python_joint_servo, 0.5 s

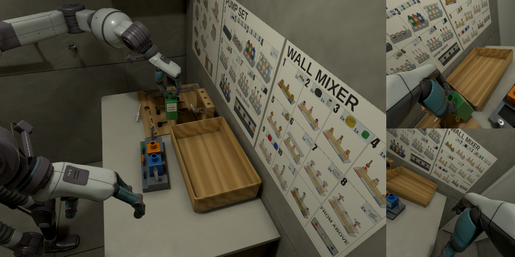R joints 61 61 -17 125 61 -99 38, 613 -354 1211, 1 0 -100, 100 0 1, 119, tips 21 -14 152, 30 130 154, 6 130 154. L joints 103 52 -81 104 64 -66 43, 779 193 1125, 2 -2 -100, -97 22 -2, 6, tips 22 -40 153, 23 -78 154, 9 -55 79. Torso joints 514. Camera 765 -637 1711, 10 72 -69, 99 -11 2
right.servo_j([1.073, 1.057, -0.292, 2.176, 1.057, -1.725, 0.669])
right.gripper.move(0.119)
right.move_thumb(0.021, -0.014, 0.152)
right.move_index(0.030, 0.130, 0.154)
right.move_middle(0.006, 0.130, 0.154)
left.servo_j([1.797, 0.906, -1.412, 1.814, 1.110, -1.147, 0.753])
left.gripper.move(0.006)
left.move_thumb(0.022, -0.040, 0.153)
left.move_index(0.023, -0.078, 0.154)
left.move_middle(0.009, -0.055, 0.079)
torso.move(0.514)

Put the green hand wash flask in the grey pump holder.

right.move_middle(0.006, 0.130, 0.155)
left.servo_j([1.792, 0.910, -1.379, 1.788, 1.378, -1.042, 0.296])
left.gripper.move(0.000)
left.move_thumb(0.025, -0.062, 0.146)
left.move_index(0.027, -0.057, 0.147)
left.move_middle(0.009, -0.056, 0.079)
